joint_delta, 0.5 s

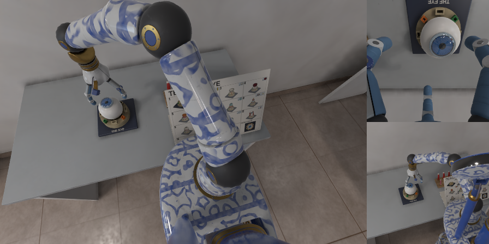R joints -17 41 32 81 -22 65 -6, 483 325 190, -1 0 -100, 52 86 -1, 125, tips 0 -69 147, 62 35 147, -62 35 147. Torso joints 579. Base. Head -15 64. Camera 0 135 762, 42 -11 -90, -26 -97 0

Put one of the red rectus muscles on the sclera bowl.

R609437441557579502600470t500511500i483491500m517491500 B500500500 E500500
